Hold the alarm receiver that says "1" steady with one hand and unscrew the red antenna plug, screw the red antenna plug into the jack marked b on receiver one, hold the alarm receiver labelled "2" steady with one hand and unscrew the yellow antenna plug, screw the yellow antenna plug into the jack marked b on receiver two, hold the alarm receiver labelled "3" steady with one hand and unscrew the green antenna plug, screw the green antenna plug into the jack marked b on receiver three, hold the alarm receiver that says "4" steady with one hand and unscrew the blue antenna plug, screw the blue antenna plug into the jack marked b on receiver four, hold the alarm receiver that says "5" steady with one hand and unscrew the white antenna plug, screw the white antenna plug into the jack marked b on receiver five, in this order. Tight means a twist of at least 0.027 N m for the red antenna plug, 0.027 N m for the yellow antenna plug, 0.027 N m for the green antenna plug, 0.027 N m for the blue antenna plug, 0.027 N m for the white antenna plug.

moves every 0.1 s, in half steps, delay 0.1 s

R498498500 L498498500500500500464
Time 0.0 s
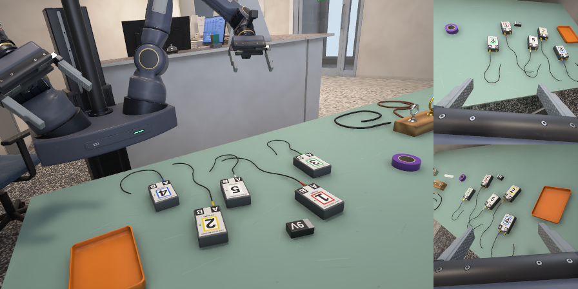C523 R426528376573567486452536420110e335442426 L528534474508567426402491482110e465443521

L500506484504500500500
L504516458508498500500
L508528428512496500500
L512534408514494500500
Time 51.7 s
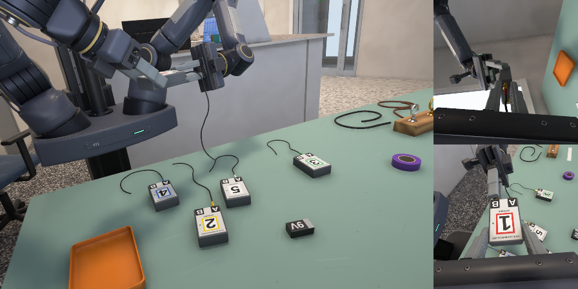C523 R467522386550566556575500434054e374457392 L475522401434500425499600502014e502466499

L498498502580500592500
L498498500582500594500
L498500500580500592500
L498500502580500590500
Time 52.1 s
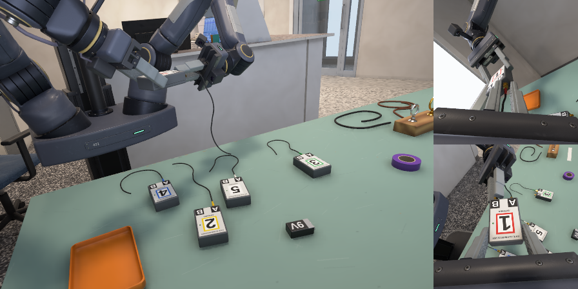C523 R467522386550566556575500434054e374457392 L475522401434500425441562552014e501464497

L498498502582500592500
L498498500580500592500
L498498500580500594500
L498498502582500594500
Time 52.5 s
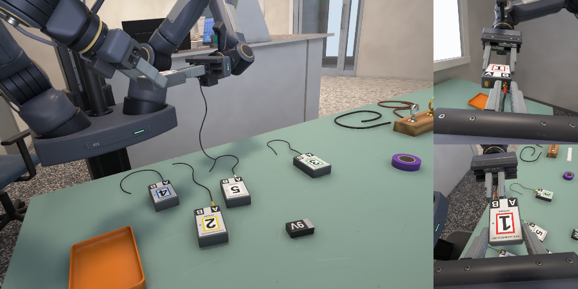C523 R467522386550566556575500434054e374457392 L475522401433500425427477565014e499463495

L498498502582500592500
L498498502580500592500
L498500500580500590500
L498500500582500592500
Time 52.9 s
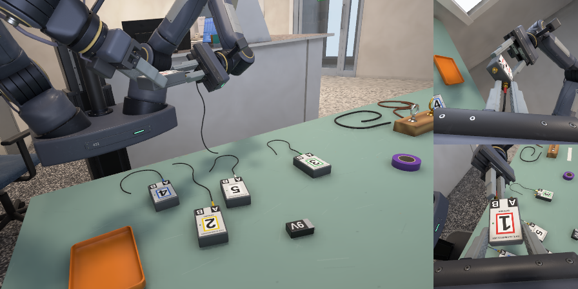C523 R467522386550566556575500434054e374457392 L475522402433500425468410529014e498462493

L498498500580500590500
L498498502570500580500
L498498502558500566486
L498498502536500540500
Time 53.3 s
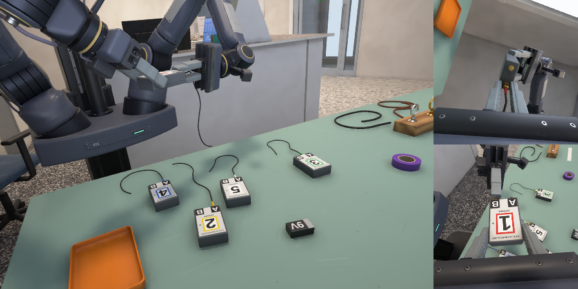C523 R467522386550566556575500434054e374457392 L475522401433500425527407476014e497461491

hold
hold
hold
hold
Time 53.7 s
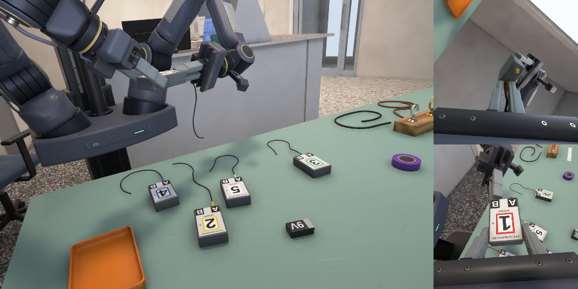C523 R467522386550566556575500434054e374457392 L475522401433500425538414466007e496460491

hold
hold
L498500500468500462500
L498500500434500424500
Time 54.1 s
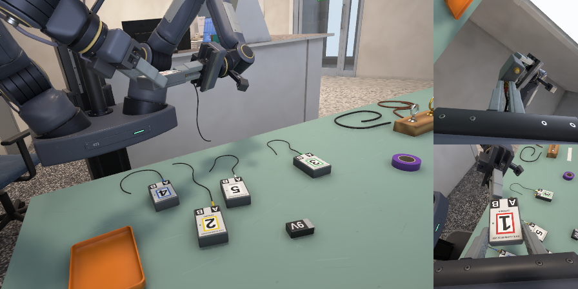C523 R467522386550566556575500434054e374457392 L475522401433500425536412468007e496461492

L498500502418500408500
L498498502420500410500
L498498502420500408500
L498498500418500408500
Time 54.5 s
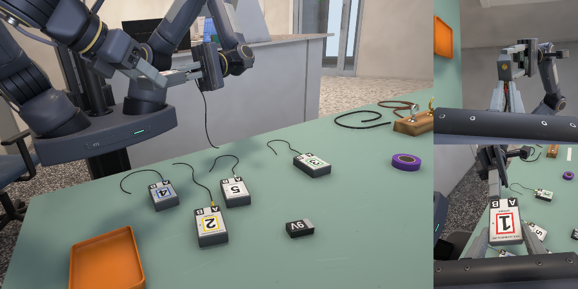C523 R467522386550566556575500433054e374457392 L475522401434500425472407524007e498461493

L498498500418500408500
L498498502420500408500
L498498502420500408500
L496498502420500410500
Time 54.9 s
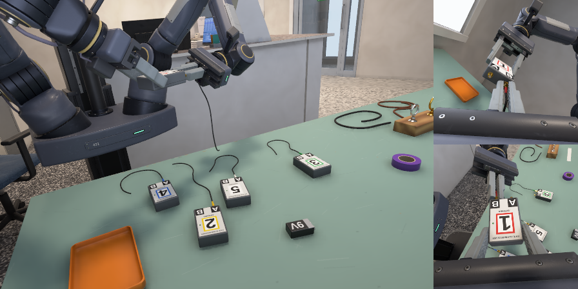C523 R467522386550566556575500434054e374457392 L475522401434500425428472563007e499463495

L496498500420500410500
L498498502420502408500
L498498502418502406500
L498498502420500408500
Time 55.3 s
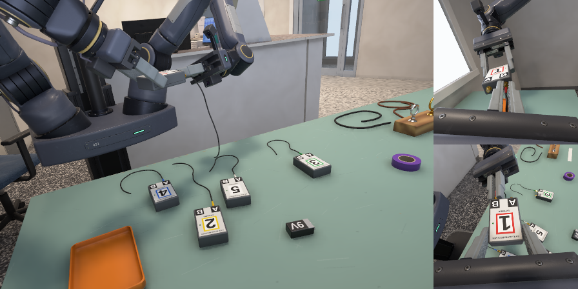C523 R467522386549566557575500434054e374457392 L475522401434500425438556555007e501464497

L496498502418500406500
L496498502418500406500
L496498502418502406500
L498498502420502408500
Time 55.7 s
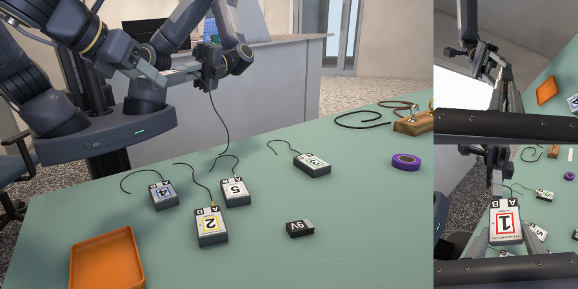C523 R467522386549566557575500434054e374457392 L475522401434500425495600505007e503466500

L498498502418502406500
L496500502420500408500
L496500502418500408500
L496498502422500410500
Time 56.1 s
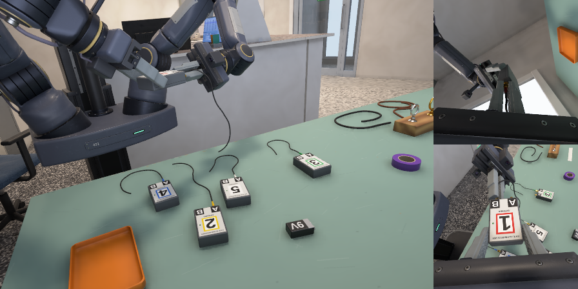C523 R467522386549567556575500434054e374457392 L475522401434500425555569452007e505468502

L498498502428500418500
L498498502444500436510
L498500502466500460507
hold
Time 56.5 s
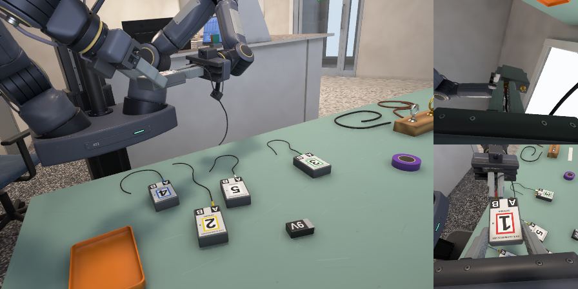C523 R467522386549566556575500434054e374457392 L475522401434500425575504434007e507471505

hold
L498498500
hold
hold
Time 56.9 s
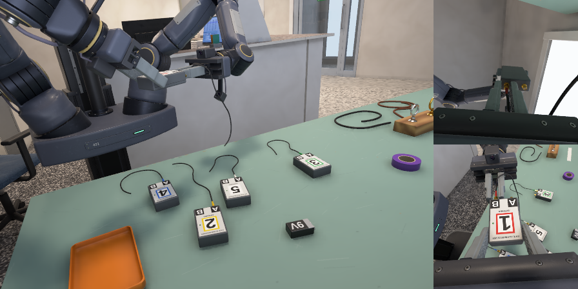C523 R467522386550566556575500434054e374457392 L475522401434500425575500434014e507471505

hold
L498498502532500538500
L498498502566500574500
L498500500578500590500
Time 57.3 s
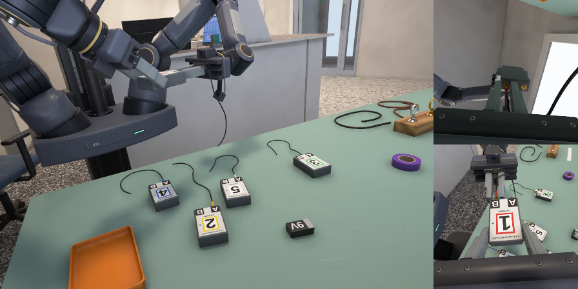C523 R467522386550566556575500434054e374457392 L475522401434500425573524436014e506469504

L498500500580500592500
L498498502580502592500
L498498502580502592500
L498498500580500592500
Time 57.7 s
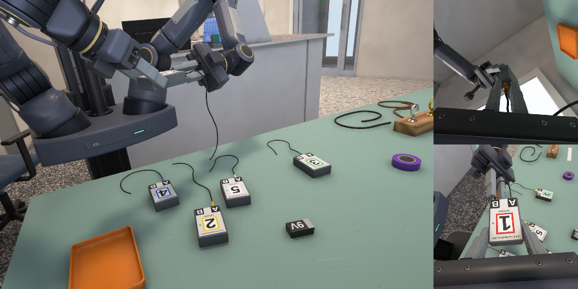C523 R467522386550566556575500434054e374457392 L475522401433500425532590471014e504467500

L498498500582500592500
L496498502580500590500
L498500502580500592500
L498500500582500594500
